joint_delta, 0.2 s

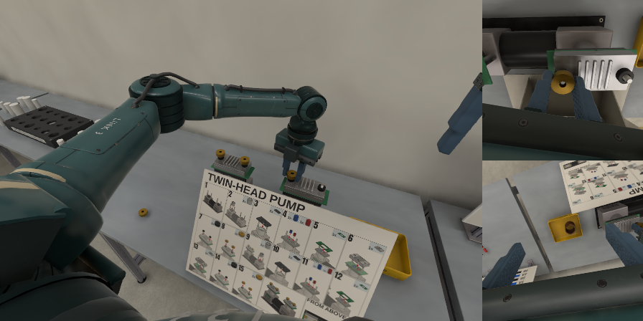R joints 135 35 -104 99 -52 97 -118, 394 -136 477, 0 0 -100, 0 100 0, 110. L joints 90 24 -96 76 92 -84 -139, 541 116 212, -1 0 -100, -19 -98 0, 28. Torso joints 458. Base. Head 29 40. Camera 104 41 615, 67 37 -64, 48 -88 0

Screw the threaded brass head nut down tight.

L500500500500500500495514 B500500500
